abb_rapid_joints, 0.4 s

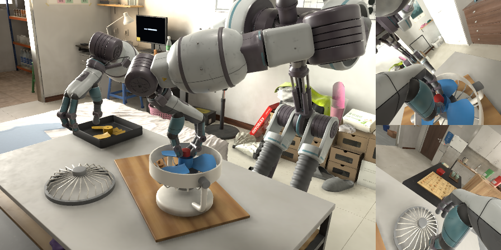R joints 72 42 -33 103 43 -84 28, 804 -262 201, 1 0 -100, 99 11 1, 62, tips 21 17 153, 34 99 155, 9 99 154. L joints 123 22 -109 83 124 -101 -137, 667 56 175, 0 -1 -100, 97 -25 0, 16, tips 21 -38 152, 33 -75 153, 9 -74 153. Torso joints 449. Camera 1283 684 586, -66 -66 -36, -72 70 3
T_ROB_R: MoveAbsJ [72.1,42.2,-33.1,103.2,43.1,-84.2,28.0], vmax, fine, tool0;
T_ROB_R: g_MoveTo 62.0;
T_ROB_R: Set_thumb [21.4,16.5,153.2];
T_ROB_R: Set_index [33.6,98.9,154.7];
T_ROB_R: Set_middle [9.0,98.9,154.3];
T_ROB_L: MoveAbsJ [122.7,21.8,-109.0,83.1,124.2,-101.0,-137.0], vmax, fine, tool0;
T_ROB_L: g_MoveTo 16.2;
T_ROB_L: Set_thumb [21.1,-37.9,152.3];
T_ROB_L: Set_index [33.0,-74.7,152.9];
T_ROB_L: Set_middle [9.1,-74.2,153.4];
Set_torso [449.4];

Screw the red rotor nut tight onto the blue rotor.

T_ROB_R: MoveAbsJ [72.2,42.3,-33.0,103.4,43.2,-84.3,28.1], vmax, fine, tool0;
T_ROB_R: g_MoveTo 61.8;
T_ROB_R: Set_thumb [21.6,16.2,153.2];
T_ROB_R: Set_index [33.6,99.1,154.7];
T_ROB_R: Set_middle [9.0,99.0,154.3];
T_ROB_L: MoveAbsJ [124.1,19.3,-109.8,86.1,116.2,-106.3,-151.3], vmax, fine, tool0;
T_ROB_L: g_MoveTo 1.3;
T_ROB_L: Set_thumb [22.0,-60.0,145.1];
T_ROB_L: Set_index [31.2,-63.5,149.7];
T_ROB_L: Set_middle [8.6,-67.1,151.3];
Set_torso [448.5];
